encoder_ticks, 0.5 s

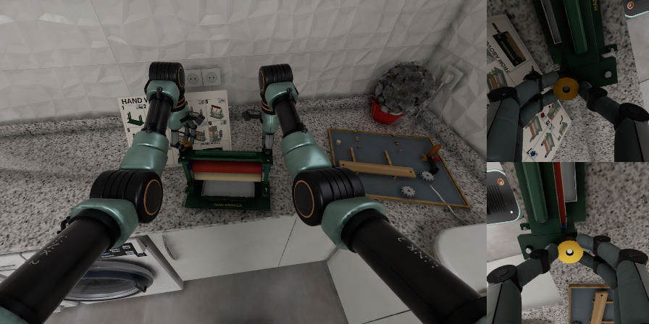R joints 59 -16 45 -9 -105 17, 658 -78 233, 0 -1 -100, 100 -8 0, 18, tips 0 -17 144, 12 17 146, -12 18 146. L joints 58 -5 50 -3 -108 -17, 669 192 234, 0 0 -100, -94 35 0, 20, tips 0 19 145, 12 -18 146, -12 -18 146. Torso joints 898. Base. Head 0 49. Camera 134 2 757, 66 0 -75, 0 -100 0
2720,1861,2565,1947,850,2237,18,0,-17,144,12,17,146,-12,18,146,2705,1991,2619,2016,820,1852,20,0,19,145,12,-18,146,-12,-18,146,898,0,0,2048,2048,2602

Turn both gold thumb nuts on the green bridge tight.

2723,1862,2560,1948,850,2356,3,0,6,133,12,-2,138,-12,-1,138,2707,1993,2615,2018,821,1736,4,0,-6,133,12,0,139,-12,1,139,898,0,0,2048,2047,2602
